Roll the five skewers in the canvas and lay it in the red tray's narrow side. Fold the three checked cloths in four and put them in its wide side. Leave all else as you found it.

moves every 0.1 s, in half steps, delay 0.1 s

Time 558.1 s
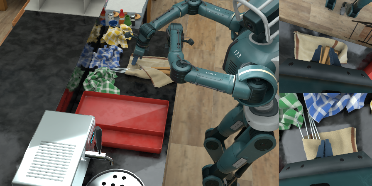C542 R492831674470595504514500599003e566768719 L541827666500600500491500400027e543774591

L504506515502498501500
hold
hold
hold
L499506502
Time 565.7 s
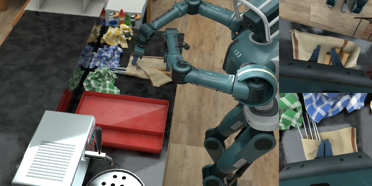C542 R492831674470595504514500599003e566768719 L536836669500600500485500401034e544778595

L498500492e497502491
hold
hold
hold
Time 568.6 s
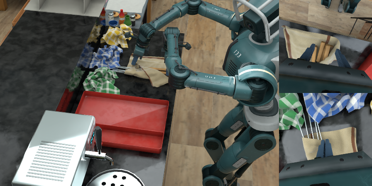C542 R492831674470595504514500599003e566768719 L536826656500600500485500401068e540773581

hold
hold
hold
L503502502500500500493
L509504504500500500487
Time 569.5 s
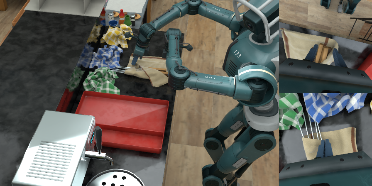C542 R492831674470595504514500599003e566768719 L538827655500600500485500401047e540774580

L506516502
L502520501
L500526500
L500528500
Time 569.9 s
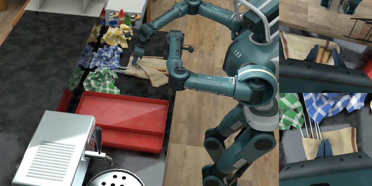C542 R492831674470595504514500599003e566768719 L540830656500600500485500401048e540776581

L500524500
L500516500500500500504
L498510499
L499504497500500500507
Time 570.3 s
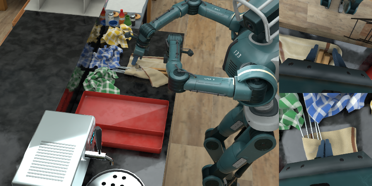C542 R492831674470595504514500599003e566768719 L540835656500600500486500401049e540778581

L499500494
L499500494500500500504
hold
hold
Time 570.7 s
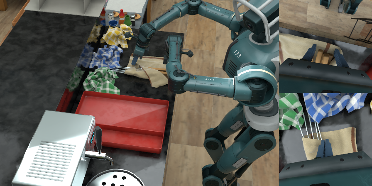C542 R492831674470595504514500599003e566768719 L539836655500600500486500401060e540779580

L500500500
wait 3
L496500499
L493500500
L487500501
L483500503
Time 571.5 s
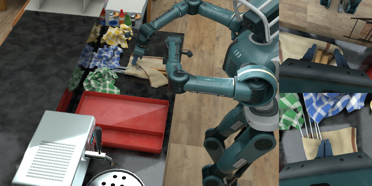C542 R492831674470595504514500599003e566768719 L538836655500600500486500401060e540779580

L481498504
L481498504
L482500502
L486500503
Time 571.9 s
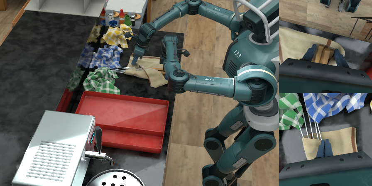C542 R492831674470595504514500599003e566768719 L534836655500600500486500401060e540779580

L492500502
hold
hold
L500500500500500500496
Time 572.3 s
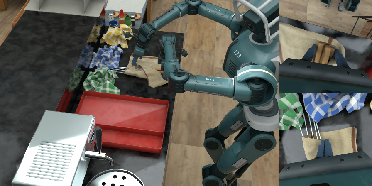C542 R492831674470595504514500599003e566768719 L533836655500600500486500401060e540779581

hold
L500500500500500500496
hold
L501500498500500500496
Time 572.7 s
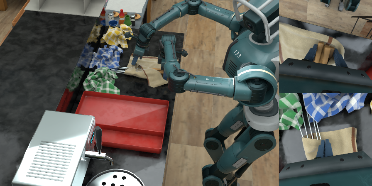C542 R492831674470595504514500599003e566768719 L533836655500600500486500401053e540779581

hold
hold
hold
L498500499500500500472
hold
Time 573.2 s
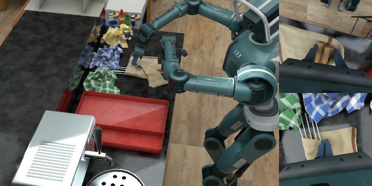C542 R492831674470595504514500599003e566768719 L533836655500600500485500401052e540779581

hold
hold
hold
hold
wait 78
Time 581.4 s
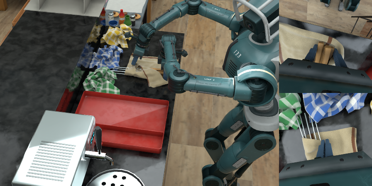C542 R492831674470595504514500599003e566768719 L532836655500600500485500401051e540779581

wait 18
L502498501
L502494501
L502490501
L500488500
L501490498
L503492499
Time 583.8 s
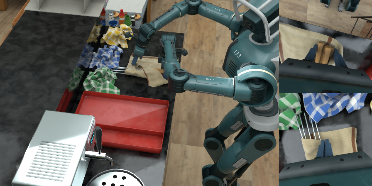C542 R492831674470595504514500599003e566768719 L533834655500600500485500401051e540778581

L506496499e499488502
L508498498e499490497
L511498498
L517498497
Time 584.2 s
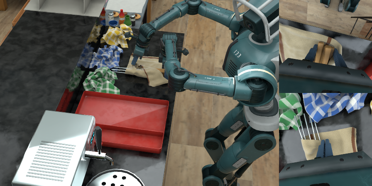C542 R492831674470595504514500599003e566768719 L534834655500600500485500401051e540777580

L522498496
L525500495
L527500496
L528500495
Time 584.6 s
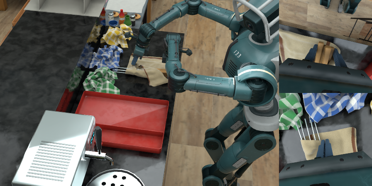C542 R492831674470595504514500599003e566768719 L538833654500600500485500401051e540777579

L528498495
L527498496
L524498497
L519500496
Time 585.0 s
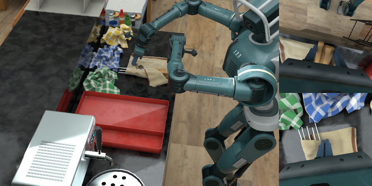C542 R492831674470595504514500599003e566768719 L545833653500600500485500401051e540777579

L515500496
L511498498
L506500499
L504502501
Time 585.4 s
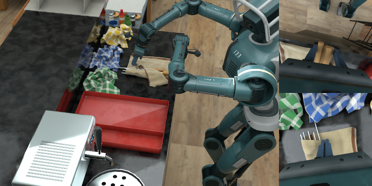C542 R492831674470595504514500599003e566768719 L548834653500600500486500401051e540777578

L503502499
L503502499
hold
hold
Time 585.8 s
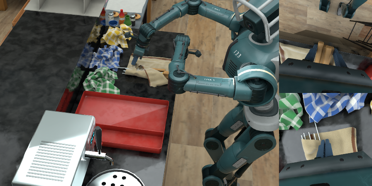C542 R492831674470595504514500599003e566768719 L549834653500600500485500401051e540778578

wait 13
L500500500
L500502500
L500504500
L500504500
L500504500
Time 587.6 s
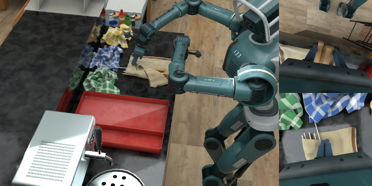C542 R492831674470595504514500599003e566768719 L549835653500600500485500401051e540778578

hold
L500502500
L500500500
hold
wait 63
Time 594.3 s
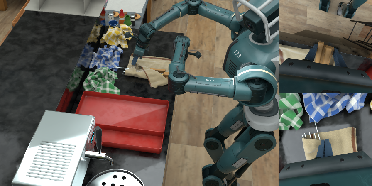C542 R492831674470595504514500599003e566768719 L549836653500600500485500401051e540778578

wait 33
L500500500500500500511
hold
hold
hold
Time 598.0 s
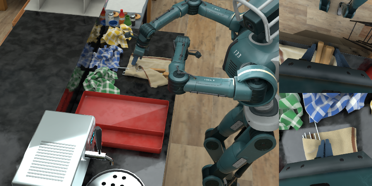C542 R492831674470595504514500599003e566768719 L549836653500600500485500401062e540778578

hold
L500492500
L500482500
L500472500
L500464500
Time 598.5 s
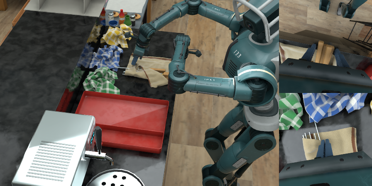C542 R492831674470595504514500599003e566768719 L549833653500600500485500401062e540778578

L500466500
L500474500
L500486500
L500494500
